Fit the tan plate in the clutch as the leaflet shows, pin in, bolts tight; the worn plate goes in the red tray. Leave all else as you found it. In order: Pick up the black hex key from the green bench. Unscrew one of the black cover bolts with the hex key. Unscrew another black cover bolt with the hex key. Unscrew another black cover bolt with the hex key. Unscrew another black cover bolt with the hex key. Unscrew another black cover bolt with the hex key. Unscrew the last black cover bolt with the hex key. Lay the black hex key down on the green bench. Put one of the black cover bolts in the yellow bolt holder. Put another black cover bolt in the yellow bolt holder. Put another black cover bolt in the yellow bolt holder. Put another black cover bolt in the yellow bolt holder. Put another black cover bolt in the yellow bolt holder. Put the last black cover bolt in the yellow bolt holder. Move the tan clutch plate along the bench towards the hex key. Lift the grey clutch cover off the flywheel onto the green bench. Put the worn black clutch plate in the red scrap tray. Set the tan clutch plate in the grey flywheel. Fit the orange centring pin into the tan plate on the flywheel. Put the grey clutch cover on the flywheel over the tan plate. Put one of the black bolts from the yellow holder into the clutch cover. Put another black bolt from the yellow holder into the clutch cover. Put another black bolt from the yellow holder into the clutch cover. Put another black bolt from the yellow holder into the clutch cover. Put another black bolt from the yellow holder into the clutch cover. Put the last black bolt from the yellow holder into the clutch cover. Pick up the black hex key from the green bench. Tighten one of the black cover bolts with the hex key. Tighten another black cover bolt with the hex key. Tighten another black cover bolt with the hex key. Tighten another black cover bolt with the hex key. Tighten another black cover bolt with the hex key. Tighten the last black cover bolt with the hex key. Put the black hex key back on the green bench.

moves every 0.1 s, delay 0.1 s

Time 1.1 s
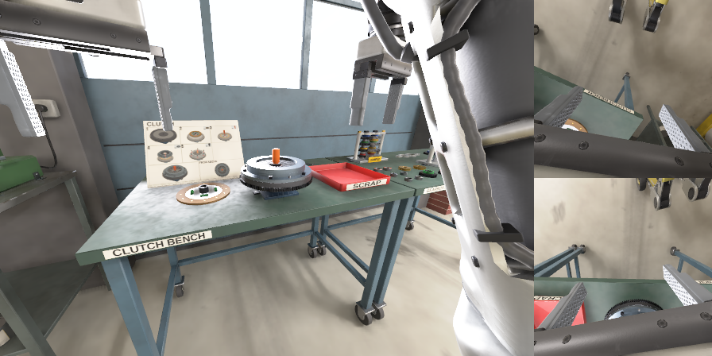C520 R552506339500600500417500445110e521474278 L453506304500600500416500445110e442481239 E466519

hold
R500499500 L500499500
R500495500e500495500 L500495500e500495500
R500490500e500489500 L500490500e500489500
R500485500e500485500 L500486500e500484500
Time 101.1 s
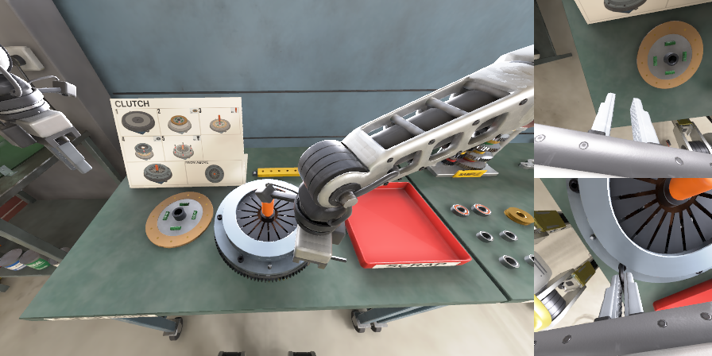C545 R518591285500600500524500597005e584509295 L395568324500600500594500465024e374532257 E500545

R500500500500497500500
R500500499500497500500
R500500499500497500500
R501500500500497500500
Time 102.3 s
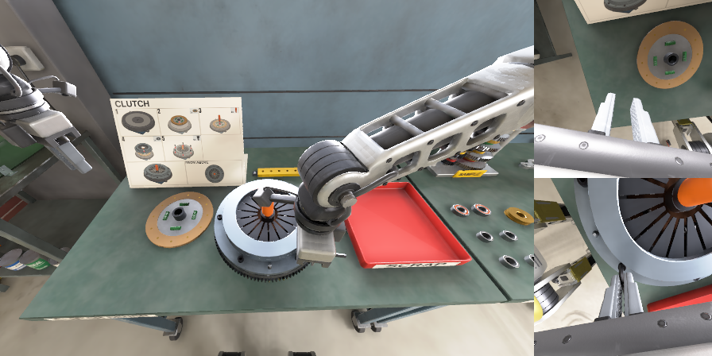C545 R518591286500600500514500599005e584509295 L395568324500600500594500465024e374532257 E500545

R500500501500497500500
R499500500500497500500
R499500500500497500500
R499500499500497500500
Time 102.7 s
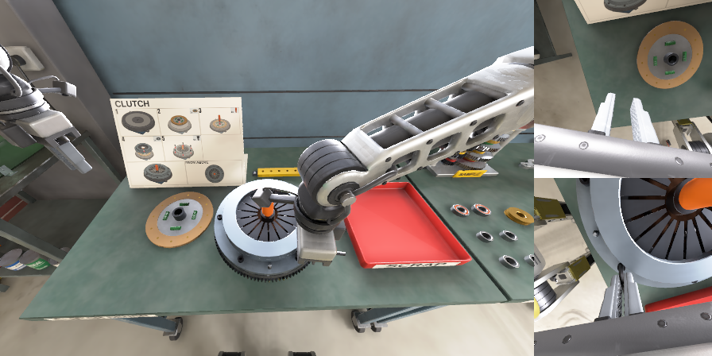C545 R518592286500600500509500600005e584510295 L395568324500600500594500465024e374532257 E500545

R500500499500498500500
R500500499500498500500
hold
R501500500500499500500
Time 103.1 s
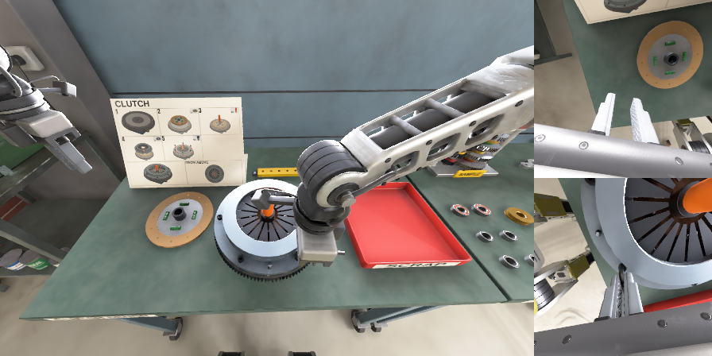C545 R518592286500600500506500600005e584510295 L395568324500600500594500465024e374532257 E500545

hold
R501500500500499500500
hold
R501500500500498500500
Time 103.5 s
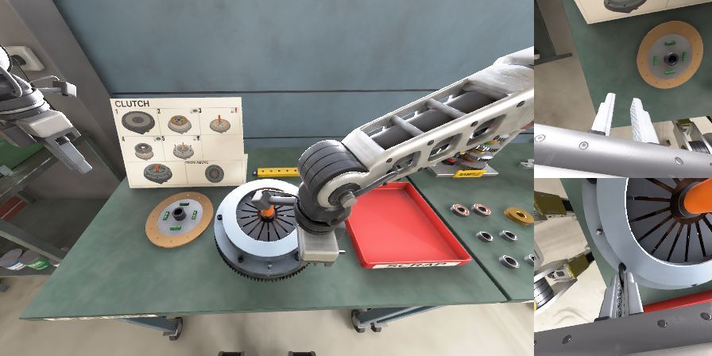C545 R518592286500600500505500600005e584510295 L395568324500600500594500465024e374532257 E500545

R501500501500497500500
R500500502500497500500
R499500502500498500500
R499500501500497500500
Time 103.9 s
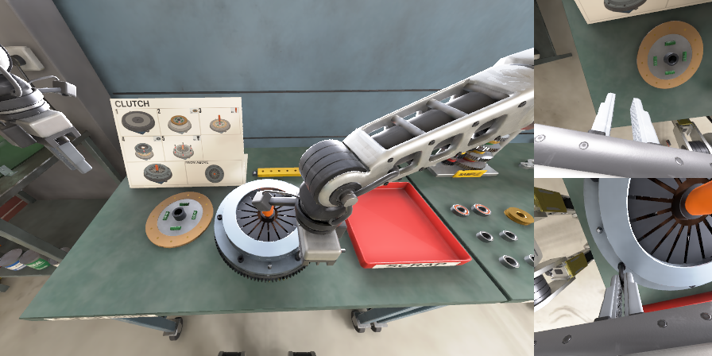C545 R518592286500600500501500600005e585510295 L395568324500600500594500465024e374532257 E500545

R498500501500497500500
R498500500500497500500
R499500498500497500500
R500500498500497500500
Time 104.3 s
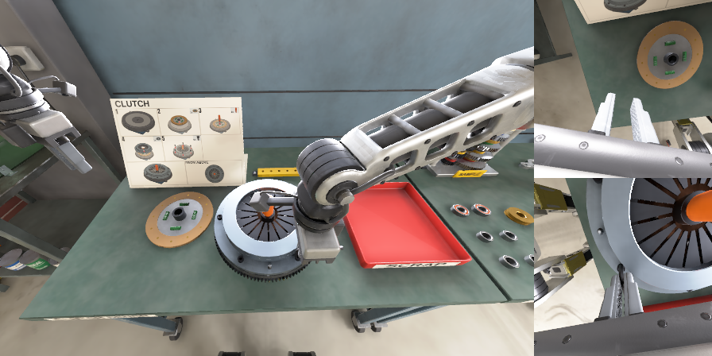C545 R518592286500600500497500600005e584510295 L395568324500600500594500465024e374532257 E500545

R501500498500497500500
R502500499500497500500
R503500501500498500500
R502500502500498500500
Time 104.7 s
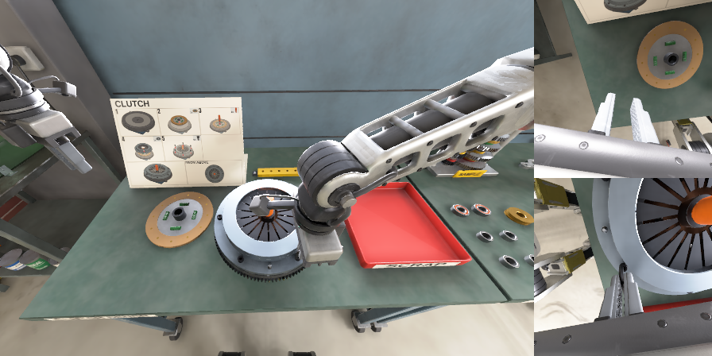C545 R518592286500600500492500600005e585510295 L395568324500600500594500465024e374532257 E500545

hold
hold
R500500501500499500500
hold
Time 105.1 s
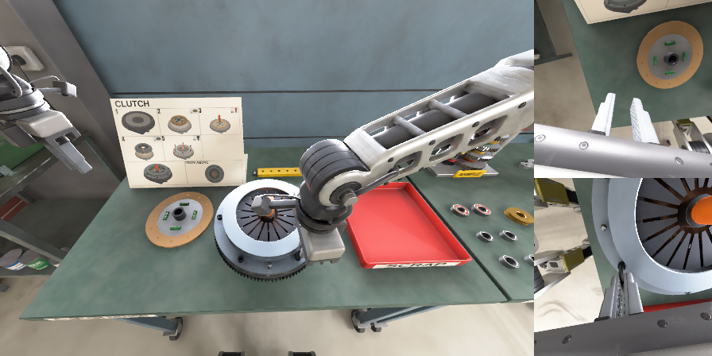C545 R519592286500600500490500600005e585510295 L395568324500600500594500465024e374532257 E500545

R500500501500498500500
R499501500500495500500e497497500
R498501500500491500500
R498501500500489500500
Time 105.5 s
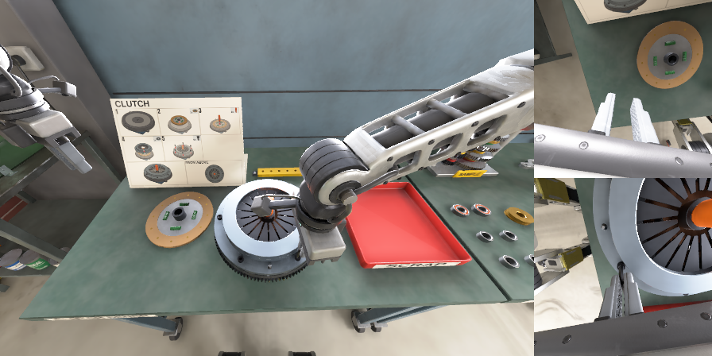C545 R518591287500600500484500599005e584509295 L395568324500600500594500465024e374532257 E500545

R499501500500489500500
R500501500500489500500
R500501500500488500500
R500501501500488500500
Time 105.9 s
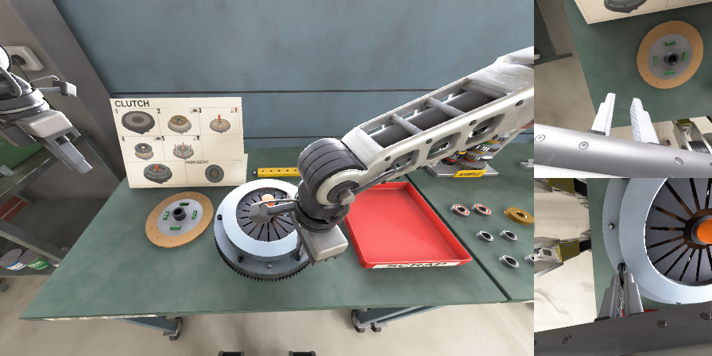C545 R518591287500600500468500595005e584510295 L395568324500600500594500465024e374532257 E500545

R500501501500489500500
R500501500500492500500
R500500500500503500500
hold
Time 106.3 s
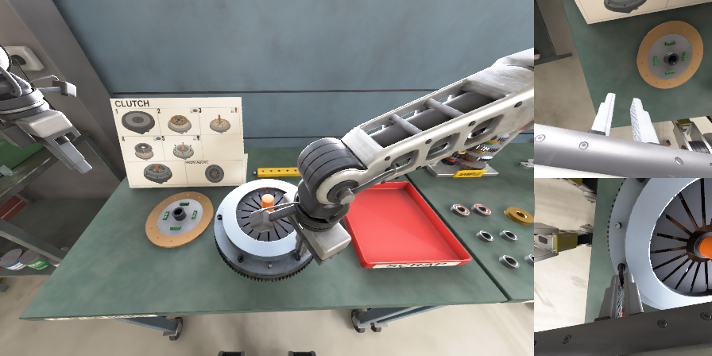C545 R518591287500600501456499590005e585510295 L395568324500600500594500465024e374532257 E500545

hold
hold
hold
R500501500500502500500
R500502499500503500500
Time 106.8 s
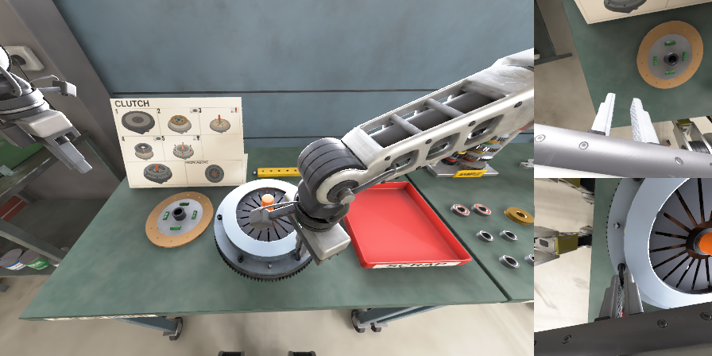C545 R518591287500600500461500592005e585510295 L395568324500600500594500465024e374532257 E500545

R500502499500501500500
R500503500499498500500
hold
R500503500500499500500
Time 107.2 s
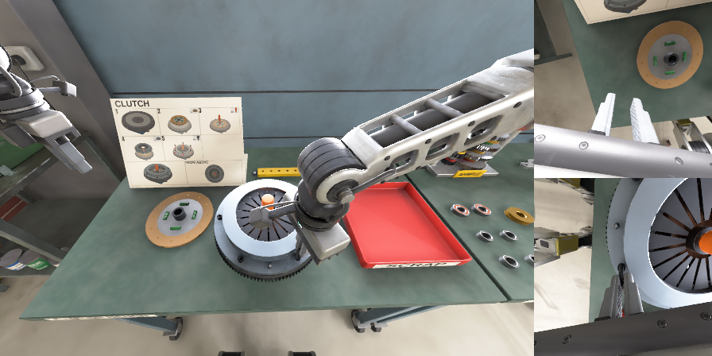C545 R518591287500600500461500592005e585511295 L395568324500600500594500465024e374532257 E500545

hold
hold
R500500500 L506499498499499496500
R500497499 L513498495497498492500
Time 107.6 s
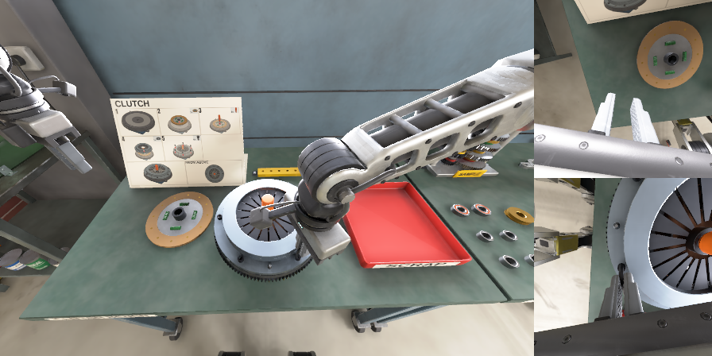C545 R518591287500600500460500592005e585511295 L396568323502600499594497465024e374532257 E500545

R500491499 L521497492496497488500
R500484500 L528496490495496484500
R500476500 L534495487494495480500
R501470500500501499500 L538494486493494477500
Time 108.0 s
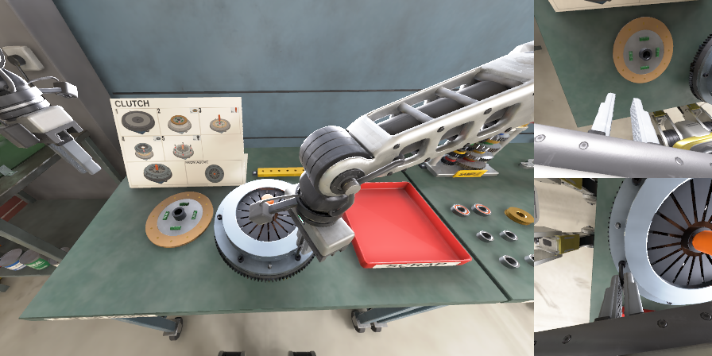C545 R518585287500600500460500592005e586507293 L408566319526596492592473472024e374532256 E500545

R500473500500509499500e503483492 L539493486493494476500
R498479501500520500500e501485493 L539493486494494476500
R494477504500533500500e496482493 L539492486495494476500
R488473509500543500500e490478493 L539491487495494476500
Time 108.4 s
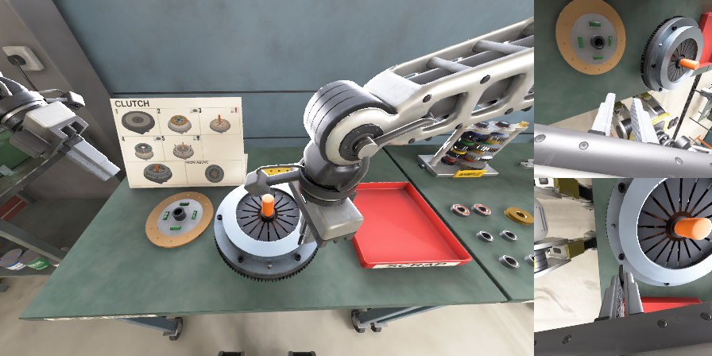C545 R517575287500600500481500598005e587502290 L423564313555583488581444482024e373533253 E500545

R478474516500547500500e479478497 L538491487496493475500
R469478522500548500500e469481502 L537491488497493475500
R463483525500545500500e462484504 L537491488497494475500
R460486527500543500500e459487504 L537491488498495475500
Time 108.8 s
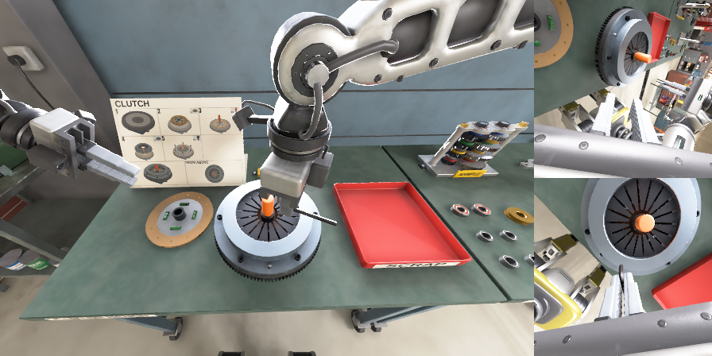C545 R504563296500600500556500583005e574491290 L442559307585552491552415495024e371534244 E500545

R459487528500542500500e457490502 L537491488499494475500
R459487529501541500500 L536490488499494475500
R461488527501540500500 L534490489499494477500
R465489525501537500500 L533491491500494479500
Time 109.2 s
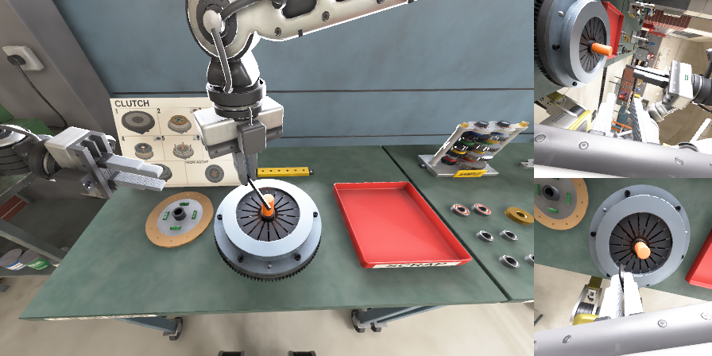C545 R487558308500600499594500534005e555488291 L458555302598518498518402500024e370534240 E500545

R473492520501529500500 L530494493500496484500
R481494513501519501500 L526496495500498490500
R491497507501510501500 L519497497500499495500
R498499502 L513499499500499498500
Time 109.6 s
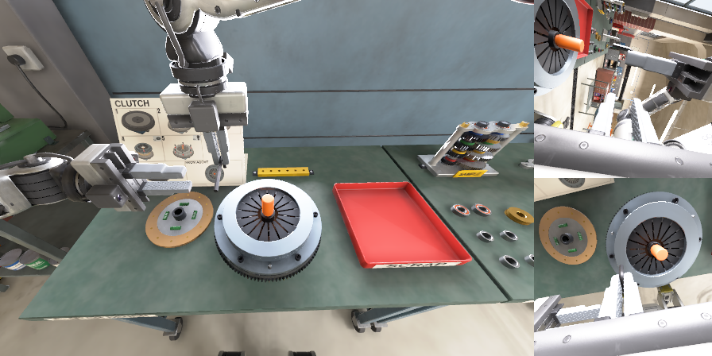C545 R478555315500600500600500503005e545488290 L469553299600501502501400500024e370537242 E500545

R500500500500500500500 L507499500
hold
R500500500 L500500500
hold
L501500500
L509500500
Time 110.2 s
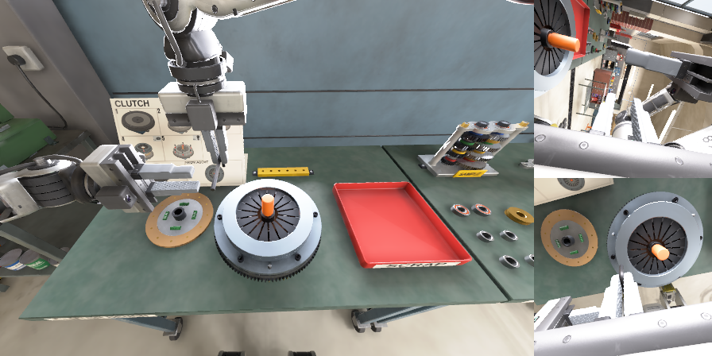C545 R478555315500600500600500503005e545488290 L471553299600500503500400500024e371538243 E500545

R500499501 L517500501
L519500501
L518500500
L511501500
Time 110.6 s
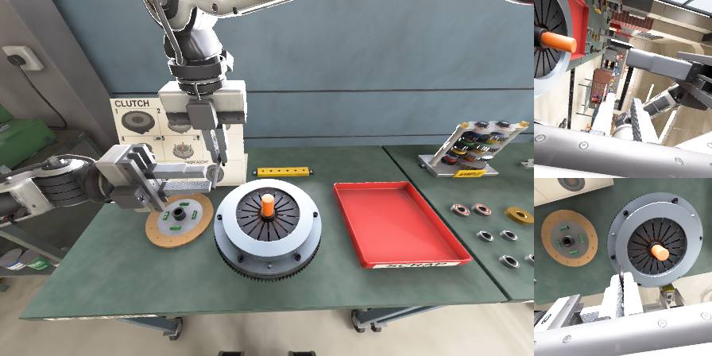C545 R478555315500600500600500503005e545488290 L478553299600500503500400500024e372541249 E500545

hold
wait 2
L500500500500500500476
hold
hold
